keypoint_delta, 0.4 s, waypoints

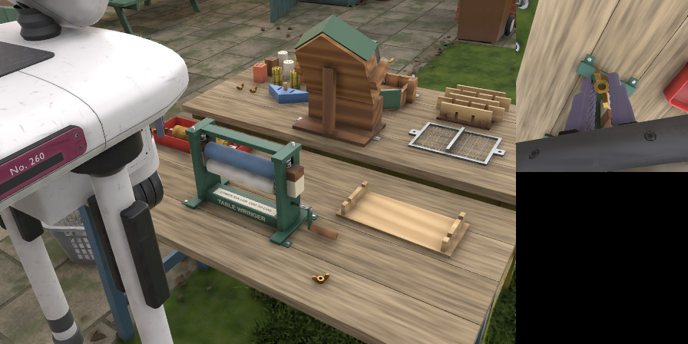R -315 627 1241, 0 100 1, -10 -1 99, 16. Base. Camera 1636, -3 53 85, 100 6 0

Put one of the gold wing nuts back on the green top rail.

R587458475501499514502500483 B500500500
